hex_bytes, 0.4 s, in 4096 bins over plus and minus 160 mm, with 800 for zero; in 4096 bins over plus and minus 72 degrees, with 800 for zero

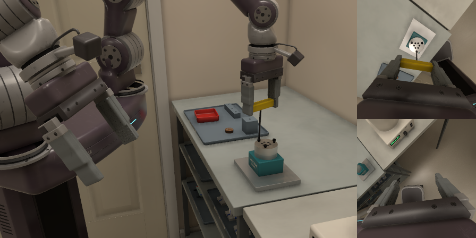R -110 223 433, 48 87 -10, -34 8 -94, 94. L 184 316 823, -1 100 0, -85 -1 -53, 75. Base. Camera 503, -3 38 92, 100 7 0

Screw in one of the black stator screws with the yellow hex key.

7FD8017FD8008008000007F27FA8208008008004FA800800800
